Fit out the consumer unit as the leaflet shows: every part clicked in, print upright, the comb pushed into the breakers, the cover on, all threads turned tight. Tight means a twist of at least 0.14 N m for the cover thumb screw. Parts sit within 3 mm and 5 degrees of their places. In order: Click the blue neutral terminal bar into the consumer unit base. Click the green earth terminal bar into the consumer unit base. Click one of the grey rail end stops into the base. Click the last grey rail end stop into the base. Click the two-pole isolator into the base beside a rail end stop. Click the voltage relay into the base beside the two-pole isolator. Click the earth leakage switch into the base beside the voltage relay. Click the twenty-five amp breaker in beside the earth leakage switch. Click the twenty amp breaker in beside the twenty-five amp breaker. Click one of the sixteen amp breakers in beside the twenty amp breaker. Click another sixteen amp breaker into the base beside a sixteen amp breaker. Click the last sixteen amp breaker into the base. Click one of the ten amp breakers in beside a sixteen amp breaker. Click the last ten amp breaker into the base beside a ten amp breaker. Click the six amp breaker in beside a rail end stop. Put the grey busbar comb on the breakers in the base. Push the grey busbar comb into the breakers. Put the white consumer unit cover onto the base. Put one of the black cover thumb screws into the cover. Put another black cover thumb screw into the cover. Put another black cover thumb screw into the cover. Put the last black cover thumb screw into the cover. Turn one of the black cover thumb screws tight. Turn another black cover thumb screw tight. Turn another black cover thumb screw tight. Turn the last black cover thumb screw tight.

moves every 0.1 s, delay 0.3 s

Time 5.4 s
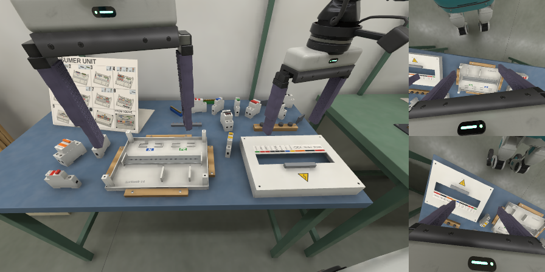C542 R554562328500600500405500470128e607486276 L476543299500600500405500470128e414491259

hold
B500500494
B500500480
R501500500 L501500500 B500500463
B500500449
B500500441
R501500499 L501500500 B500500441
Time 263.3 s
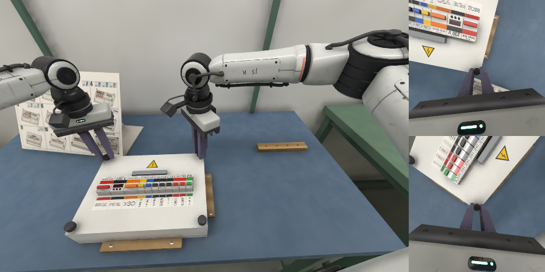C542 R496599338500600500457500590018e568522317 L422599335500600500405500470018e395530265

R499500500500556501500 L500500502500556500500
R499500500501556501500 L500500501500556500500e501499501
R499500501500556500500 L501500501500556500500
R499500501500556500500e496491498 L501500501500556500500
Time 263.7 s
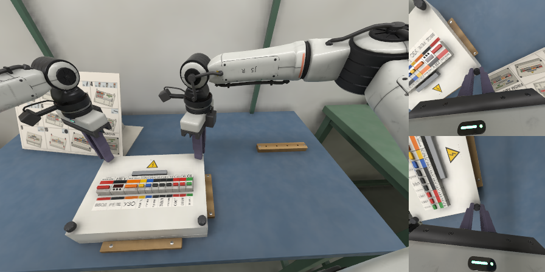C542 R496599338501600500542500591018e567519317 L422599335500600500416500554018e395531265

R499500501500557500500 L501500501500556500500
R499500501501557500500 L501500501500556500500
R499500501501556500500 L501500501500556499500e500500500
R499500501500556500500 L501500501500557499500
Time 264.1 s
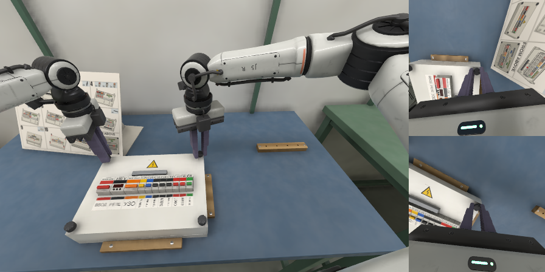C542 R496599338500600500596500527018e566516316 L422599335500600500487500599018e395532265

R499500501500556500500 L501500501500557500500
R499500501500556500500e495490496 L500500500500556500500e499500501
R499500501500555500500 L500500500500554500500
R500500500500547500500 L500500500500547500500
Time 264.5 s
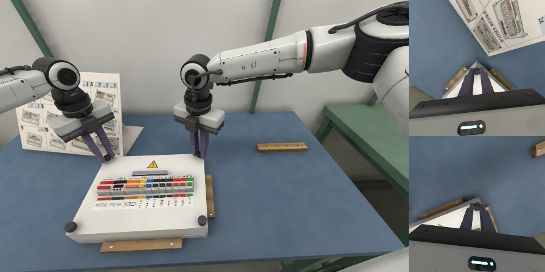C542 R496599338500600500583500444018e565513315 L422599335500600500567500574018e395533265

R500500500500537500500 L500500500500537500500
R500500500500521500500 L500500500500521500500
hold
L500500500500501500500
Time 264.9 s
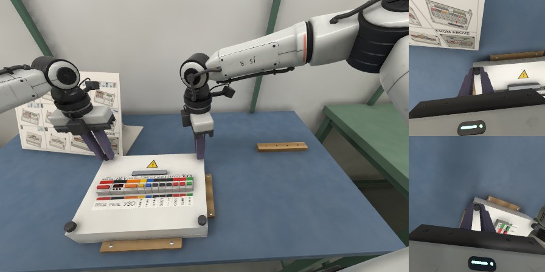C542 R496599338500600500524500403018e564509314 L422599335500600500599500511018e395533265

hold
R500500500500500500510 L500500500500500500510
R500500500500499500509 L500500500500499500509
R500500500500497500500 L500500501500497500500e502496502
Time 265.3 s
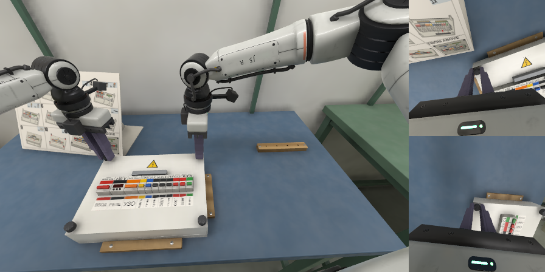C542 R496599338500600500498500400018e563508313 L422599335500600500599500484018e395533265

R500500500500492500500 L500500501500492500500
R500500501500485500500 L500500500500485500500
R500500500500470500500 L500500499500469500500
R500500500500454500500 L500500500500454500500
R500500500500448500500e503506503 L500500500500448500500e500498500
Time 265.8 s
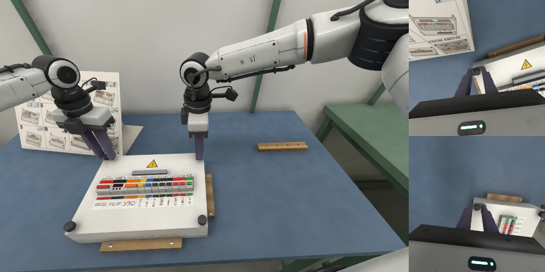C542 R496598338500600500504500400027e563508313 L422598335500600500599500490028e396532265

R500500500500447500500 L500501500500447500500
R500500500500446500500 L500500500500447500500
R500501500500446500500 L500500500500447500500e501498501
R500500500500447500500 L499500500500447500500
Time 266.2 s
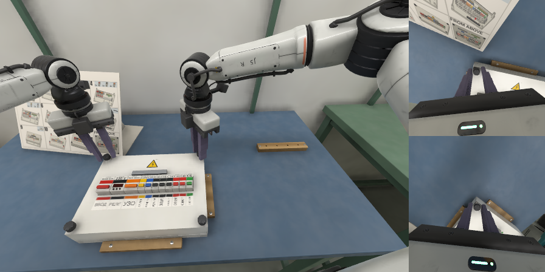C542 R496599338500600500553500415027e565511314 L423598335500600500591500541027e395532265

R500500500500447500500e502504501 L500500500500446500500
R500500500500447501500 L500500500500446500500
R500500500500447500500 L500500500500447500500e501496501
R500501500500447500500 L500500500500447500500
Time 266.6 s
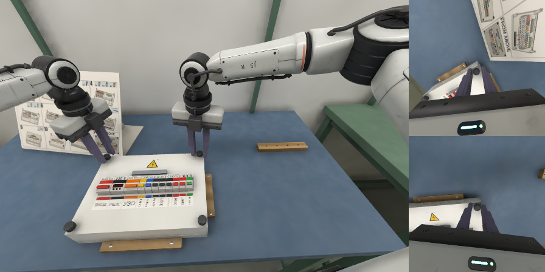C542 R496599338500600500600500492027e566515315 L422599335500600500522500597027e395532265

R499500500500446500500 L500499500500447500500
R500500500500446500500 L500500499500447500500
R500500500500447500500 L500500500500446500500e501497501
R500500500500447500500 L500500500500446500500
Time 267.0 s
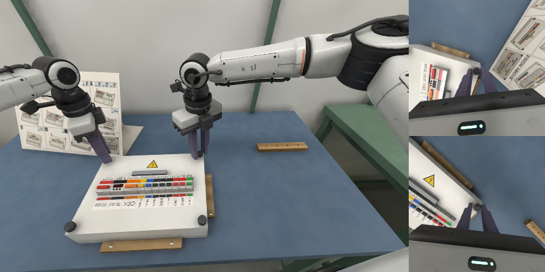C542 R496599338500600500574500568027e567518316 L422599335500600500443500582027e395531265

R501500500500447500500e501504501 L500500500500447500500
R500500500500447500500 L500501500500447499500
R499500500500446500500 L500500500500447499500
R500500500500446500500e501503500 L500500500500447500500e500496500
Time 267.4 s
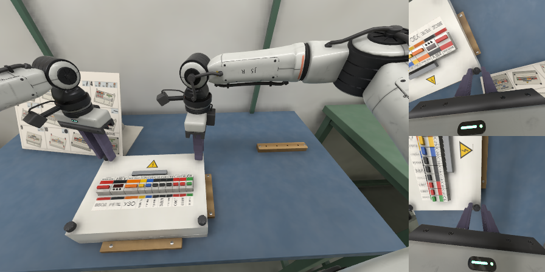C542 R496599338500600500500500600027e567521317 L422599335500600500401499514027e396530265

R500500500500447500500 L500500500500447500500
R500500500500447500500 L501499500500447500500
R500500500500447500500 L500500500500446500500e501498501
R500500501500447500500 L500500500500446500500
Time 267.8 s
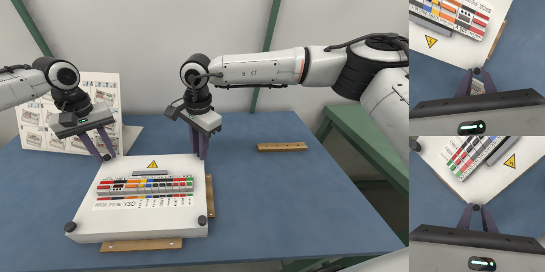C542 R496599338500600500426500567027e568523317 L422599335500600500423500437027e396530265

R501500500500447499500 L500500500500447500500
R500500500500447499500e499501500 L500500500500447500500e500496499
R499500500500448500500 L500500500500449500500
R500500500500459500500 L500499500500459500500
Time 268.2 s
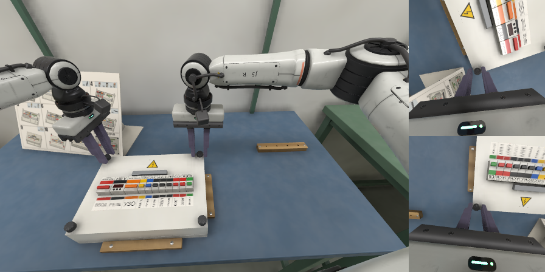C542 R496599338500600500400500491027e568525317 L423599335500600500494500400027e396529265

R501500500500472500473 L500500500500472500473
R500500500500483500500 L500501500500483500500
R500500500500492500500 L500501500500491500500
R500500500500499500500 L500500500501499500500
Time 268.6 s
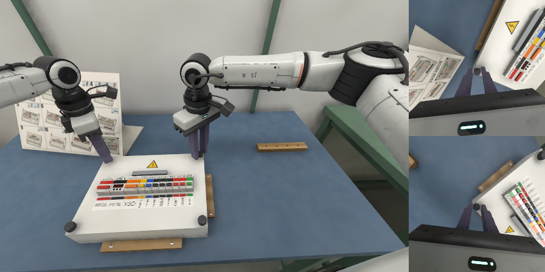C542 R496599338500600500433500426027e568526318 L423599335500600500563500423027e396528265

R500500500500505500500 L499500500501505500500
R500500500500514500500 L499500500500515500500
R500500500500525500500 L499500500500526500500e501497501
R500500500500540500500 L499500500500539500500
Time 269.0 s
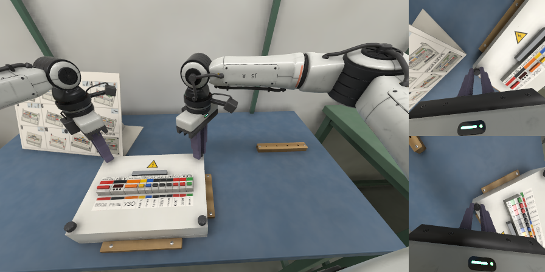C542 R496599338500600500445500416018e568527318 L423599335500600500575500434018e396528265

R500500500500551500500e500494499 L499500500500550500500
R500500500500555500500 L499500501500555500500
R499500499500556500500 L499500501500557500500
R499500499500556500500 L499500501500557500500e500501500
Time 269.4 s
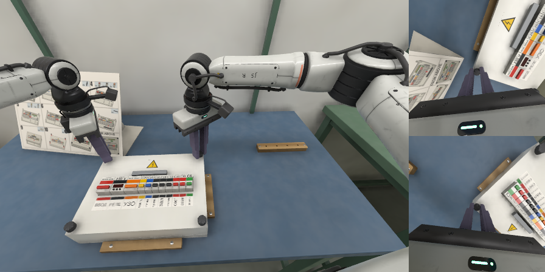C542 R496599338500600500417500444018e568526318 L423599335500600500544500410018e396528265

R499500499500556500500 L499500502500557500500
R499500499500556500500 L499500502500556500500
R498500499500556500500e499493499 L499500502500556500500e502500500
R498500500500556501500 L499500502501557500500
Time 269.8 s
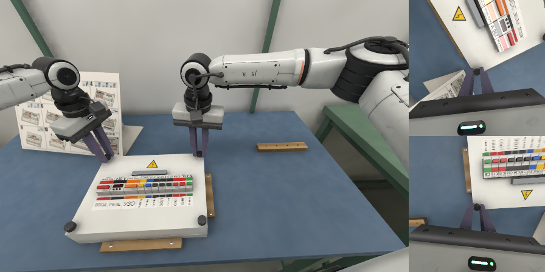C542 R496599338500600500401500516018e568524317 L423599335500600500471500404018e395529265

R498500500500556501500 L499500502501557500500
R498500500500556501500 L500500503501556500500
R498500500500556501500e498493499 L500500503501556500500e500499500
R498500500500556501500 L500500503501557500500
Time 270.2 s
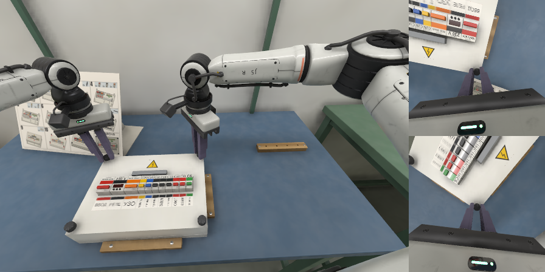C542 R496599338500600500448500586018e567522317 L422599334500600499408500461018e395530265

R498500501500556500500 L501500502501557500500
R498500501500556500500 L501500502501557499500
R498500501501556501500e498492498 L501500502500557499500e500499500
R498500501501556501500 L501500502500557499500
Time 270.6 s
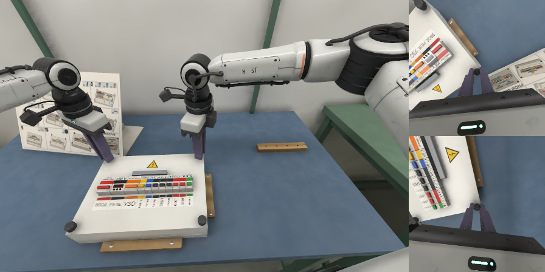C542 R497599338500600500542500591018e567520317 L422599335500600499416500554018e395531265

R498500501501556500500 L501500502500556500500
R499500501501556500500 L502500501500556500500
R499500501500556500500e497491498 L502500501500557499500e501499499
R499500501500556500500 L501500501500557499500
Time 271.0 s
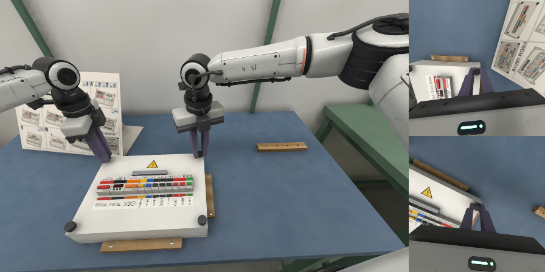C542 R496599338500600500596500527018e566517316 L422599335500600500487500599018e395532265

R499500501501556500500 L501500500500556499500
R499500501500556500500 L501500500500556499500
R500500501500555500500 L501500500500555500500e500499500
R500500501500547500500 L501500500500547500500
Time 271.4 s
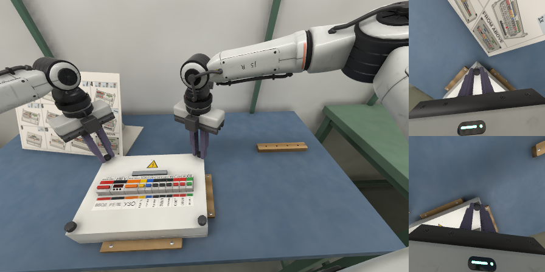C542 R496599338500600500583500444018e565513315 L422599335499600500568500573018e395532265

R500500501500536500500e495491497 L500500500500537500500
R500500501500521500500 L500500500500521500500
hold
hold
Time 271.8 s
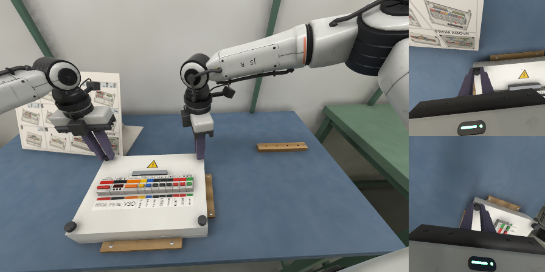C542 R496599338500600500516500401018e564510314 L422599335500600500600500502018e395533265

R500500500500499500510 L500499500500499500510
R500500500500497500509 L500499500500497500509
R500500500500492500500 L500500500500492500500
R500500500500484500500 L500500500500485500500
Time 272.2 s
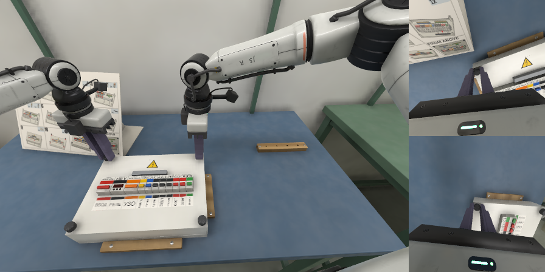C542 R496599338500600500498500400018e563508313 L422599335500600500599500483018e395533265

R500500500500468500500 L500500500500470500500
R500501500500454500500 L500500500500455500500e501496501
R500501500500448500500 L500500500500449500500
R500500500501446500500 L500499501500448500500
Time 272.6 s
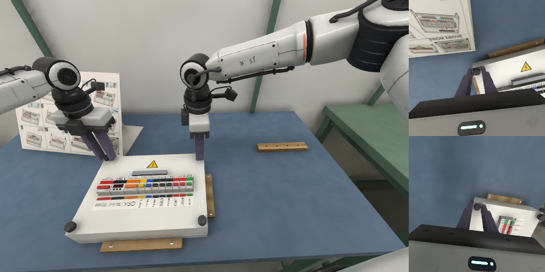C542 R496599338500600500511500401027e563509314 L422599335500600500600500496027e395533265

R500500500500446500500 L500500500500447500500
R500500500500446500500 L500500500500447500500e501498501
R500500500500446500500 L500501500500448500500
R500500500500446500500e501503501 L500500500500448500500
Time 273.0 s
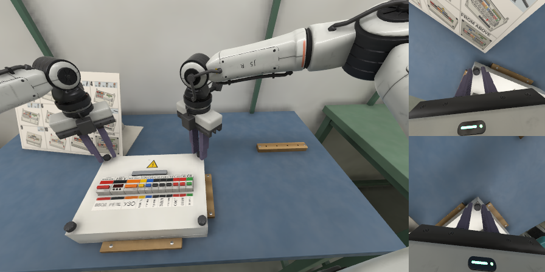C542 R496599338500600500577500436027e565513315 L422599335500600500576500565027e396532265

R500500500500446500500 L500500499500447500500
R500500500500446500500 L500500500500447500500
R500501500500446500500 L500500500500448500500e501497501
R500500500500446500500 L500500500500448500500
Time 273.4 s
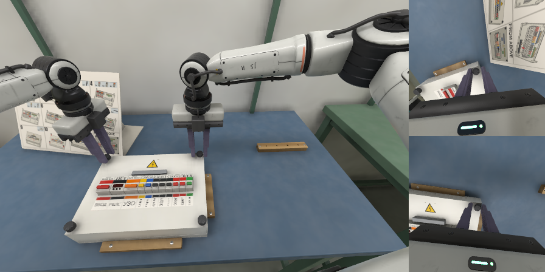C542 R496599338500600500599500514027e566516316 L422599335500600500505500600027e396532265

R500500500500446500500 L500500500500448500500
R500500500500446501500 L500500500500447500500e501498501
R500500500500446500500 L500500500500447500500
R500500500500446500500 L500499500500448500500
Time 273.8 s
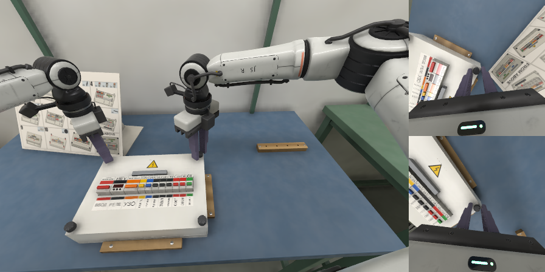C542 R496599338500600500555500583027e567519316 L422599335500600500431500572027e396531265

R499500500500446500500e500502500 L500500499500448500500e499496499
R500500500500446500500 L500500500500447500500
R500500500500446500500 L500500500500447500500
R501501500500446500500 L500501500500448500500
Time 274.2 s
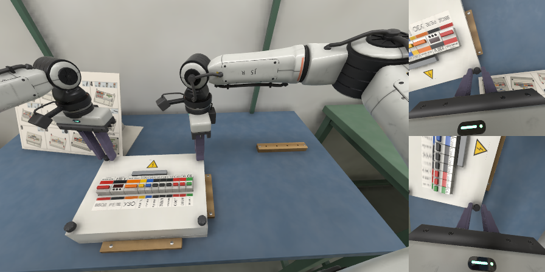C542 R496599338500600500475500597027e567522317 L422599335500600500400500499027e396531265

R500500500500446500500 L500500500500448500500e500496499
R500500500500446500500 L500500500500447500500
R500500500500447500500 L500500500501447500500
R500500500500449500500e500501500 L500500500501450500500
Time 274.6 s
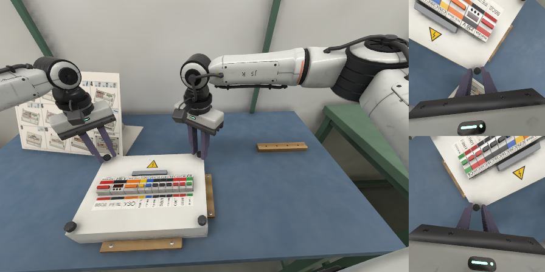C542 R496599338500600500411500547027e568524317 L422599335500600500432499427027e396530265

R500500500500459500500 L500500500500460500500
R500500500500471500473 L500500500500472500473
R500500500500483500500 L500500500500484500500
R500500500501492500500 L500500500500492500500
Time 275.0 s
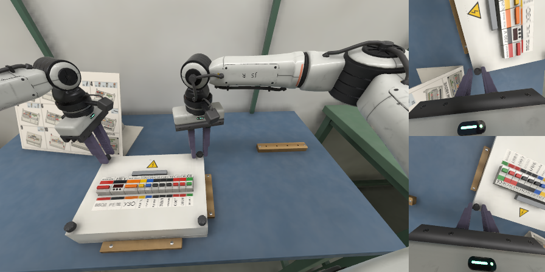C542 R496599338500600500405499467027e568525317 L422599335500600500505500400027e396529265

R499500499500498500500 L500500500500498500500e500496499
R499500499500504500500 L500500501501505500500
R499500499500515500500 L500500501501514500500
R499500499500526500500 L500500501500524499500
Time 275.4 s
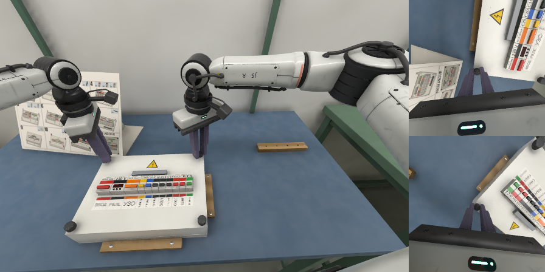C542 R496599338500600500419500441018e568526318 L423599335500600499533500406018e396529265

R499500499500539500500 L500500501500538499500
R499500499500550500500 L500500501500548500500
R499500499500554500500e498494499 L500500501500552500500e500500500
R499500499499555500500 L500500501500554500500
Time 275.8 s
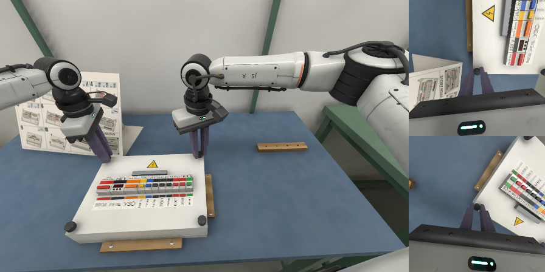C542 R496599338500600500409500459018e568526318 L422599335500600500514500401018e396529265

R498500499500556500500 L500500501500554500500
R498500499500556500500 L500500502500553500500e500500499
R498500499500556501500 L500500502500553499500
R498500499500556501500e499493499 L500500502500554500500
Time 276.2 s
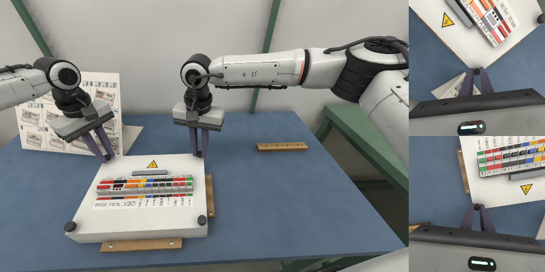C542 R496599339500600500407500536018e568524317 L422599335500600500441500419018e396530265

R498500500500556501500 L500500502500554500500
R497500500500556501500 L500500502500554500500
R497500500500556501500 L500500502501554500500e500501501
R497500500501556501500 L500500502501553499500
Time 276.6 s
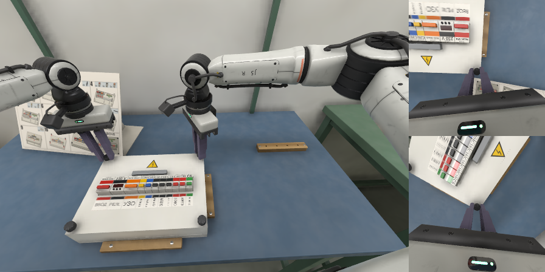C542 R497599338501600500466500594018e567522317 L422599335500600500401500487018e396531265

R497500501501556501500e498491498 L501500502500553499500
R498500501501556501500 L501500502500554500500e501498500
R498500501501556501500 L501500502501554500500
R498500501500554500500 L501500501500553499500
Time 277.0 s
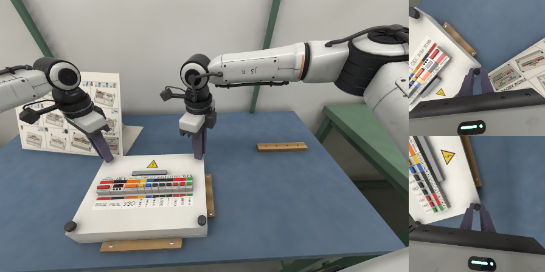C542 R497599338501600500549500587018e567520317 L422599335500600500423500564018e395532265

R498500501500548500500 L501500501500546499500
R498500501501538500500 L501500501500536500500
R499500501501522501500 L500500501501521500500
R499500500500509501500
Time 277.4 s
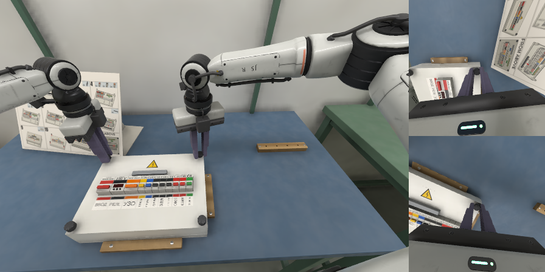C542 R496599338500600499597500524018e566517316 L422599335500600500493500600018e396532265

hold
L500500501500501500500
R499500501500503500500 L500500501500503500500
R499500501500514500500 L500500501500514500500e501498501
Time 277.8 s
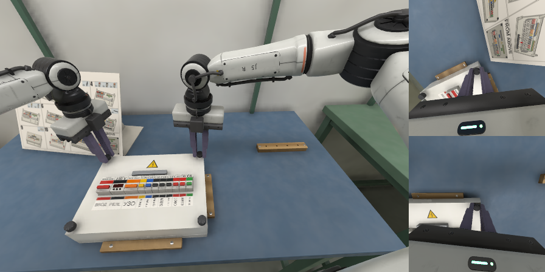C542 R496599338500600500599500488018e566516316 L422599335500600500526500597018e395533265

R499500500500527500500 L500500501500527500500
R499500500500534500500 L500500501500534500500
R499500500500533500500 L500500501500534500500
R499500500500521500500e498494498 L500500501500521500500
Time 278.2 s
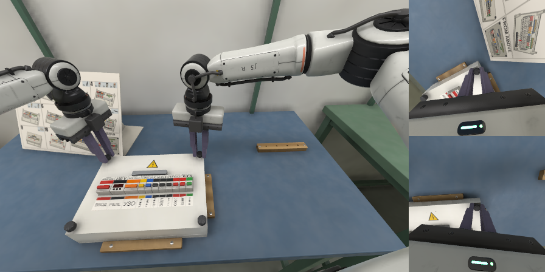C542 R496599338500600500598500479018e566516316 L422599335500600500534500594018e395533265

R499500500500508500500 Le500496499
hold
hold
R499500501500501501516 L501500501500501500516
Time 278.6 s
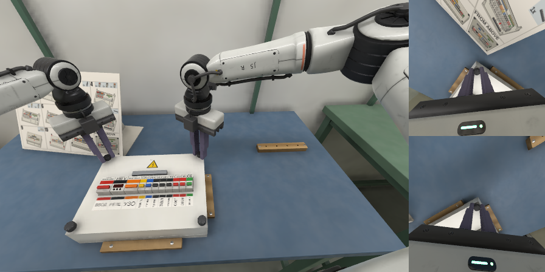C542 R496599338500600500581500441018e565514315 L422599335500600499570501572018e396533265

hold
hold
hold
R500500500
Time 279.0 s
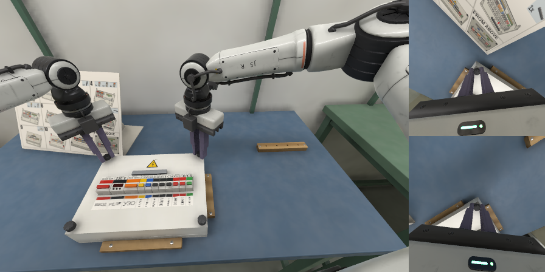C542 R496599338500600500580500440018e565513315 L422599335500600500571500571018e396532265

hold
R500498500 L499499499
R500493499500498500500 L499492498500498500500
R500486498500493500500 L500485497500493500500
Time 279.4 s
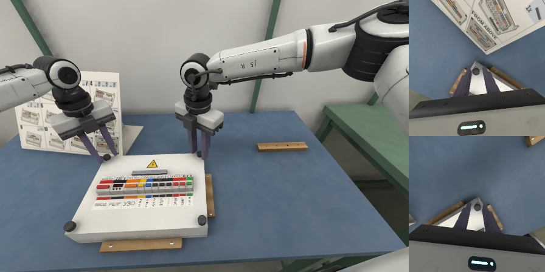C542 R496599338500600500580500439034e565513315 L423599335500600500571500570034e396532265

R501482493500480500500 L501481491500479500500
R501481489500467500505 L501481485500465500506
R501486486500458499500 L501487482500456500500
R500492484500453499500 L501493480500452500500e487494487
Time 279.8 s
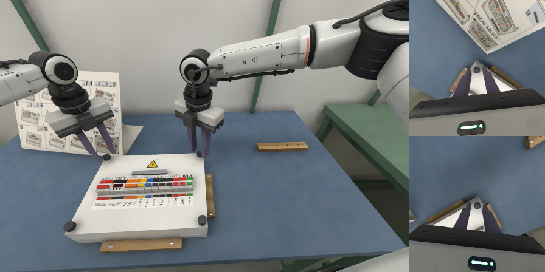C542 R496596338500600500582500443034e566512314 L423595334500600500568500574034e395530264

R501497483500452500500 L501497479500450500500e487493486
R501500484500451500500 L501499479499450499500e489495488
R501501484500451500500 L501500479499450499500e488498486
R501500483499451500500 L501500479499450500500e490498488
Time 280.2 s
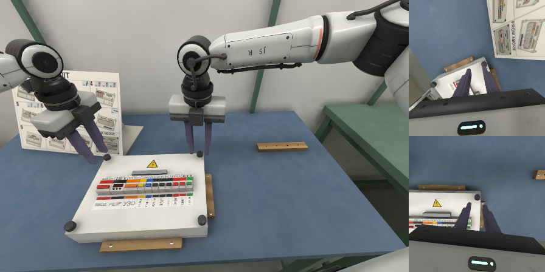C542 R496590332500600500600500501034e568511314 L423590327500600501511499599039e390527259

R501500483499451500500 L501500479499449500500e490497487
R500500484500451500500 L501500479500449500500e490496486
R501500484500451500500 L501500479500450500500e491498487
R501500484500451500500 L501500479499450499500e492499488
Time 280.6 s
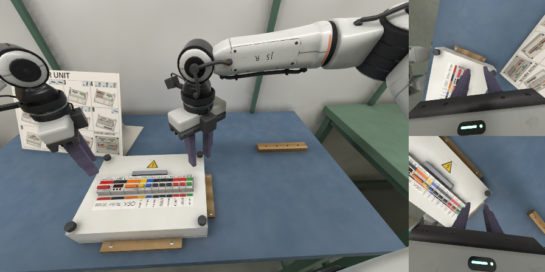C542 R497590324500600500572500570039e571513314 L423590317500600500438499579040e385526253

R501500484500451500500 L501500480499450499500e492497487
R500500483500451500500 L501500480500450500500e492496486
R501501483500451499500 L501500479500450500500e493497487
R501500484500451499500 L501500479499449499500e493496486
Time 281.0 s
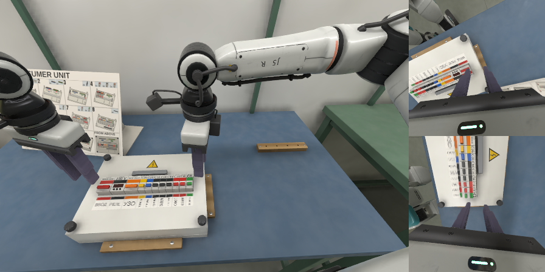C542 R497590318500600500513500599039e572515315 L424589309499600501402499522040e380525247

R500500484499451500500 L501500479499449499500
R500500483499451500500 L501501479500450500500
R501500483500451500500e499503501 L501501479500450500500
R501500484500451500500e497500500 L501502480499451500500
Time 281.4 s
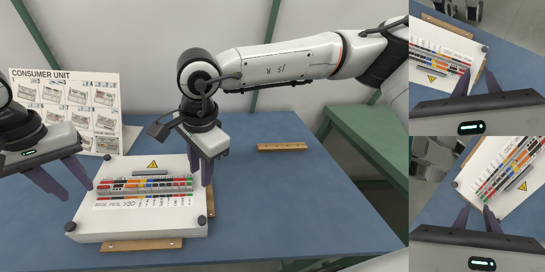C542 R498590311500600501441499581039e572517315 L424589300500600501415500447040e377523240

R501500484500451499500 L501506482499456500500
R501500484500451499500 L501510484500461500500
R500500484500451500500 L501513488500470499500
R501501483500451500500 L501516492500480499500
